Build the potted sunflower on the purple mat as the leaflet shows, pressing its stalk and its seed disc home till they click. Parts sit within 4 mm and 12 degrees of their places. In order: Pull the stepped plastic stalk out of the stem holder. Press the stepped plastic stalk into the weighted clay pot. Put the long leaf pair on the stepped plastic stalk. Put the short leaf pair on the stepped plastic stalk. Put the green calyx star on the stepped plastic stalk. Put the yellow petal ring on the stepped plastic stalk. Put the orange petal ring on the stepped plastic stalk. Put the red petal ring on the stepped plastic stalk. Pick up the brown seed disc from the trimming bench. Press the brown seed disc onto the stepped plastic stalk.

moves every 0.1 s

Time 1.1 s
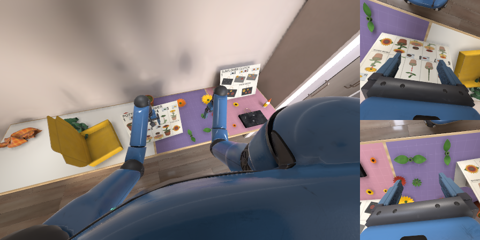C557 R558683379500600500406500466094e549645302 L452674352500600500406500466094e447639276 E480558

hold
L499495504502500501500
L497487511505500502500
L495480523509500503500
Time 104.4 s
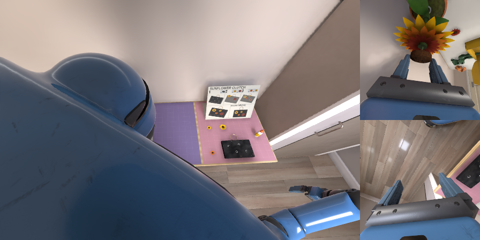C559 R653682243500600500430500571094e580644218 L375673419447574541439501421051e446638326 E545560

L500514500
L500511500
L500506499500501500500
hold
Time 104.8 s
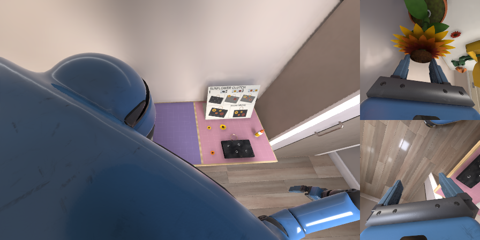C559 R653682243500600500430500571094e580644218 L375677418447574542438501421051e446638325 E545560

hold
hold
L501504500
L501507500
L501509499
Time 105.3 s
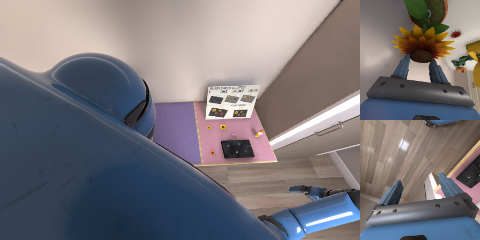C559 R653682243500600500430500571094e580644218 L375678419447574542438501421051e446638325 E545560

L500512499
L500513500
hold
hold
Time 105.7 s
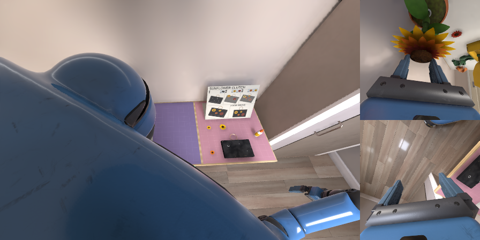C559 R653682243500600500430500571094e579644219 L375678420447573543438501421051e445638326 E545560

L500509499
L500504499
L500500500
L501498500
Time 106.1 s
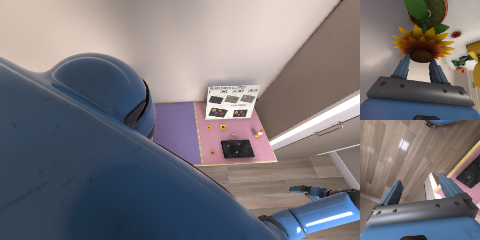C559 R653682243500600500430500571094e580644218 L375678419447574542438501421051e446638325 E545560

L501497499
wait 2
L501498500
L501499500500500500514
hold
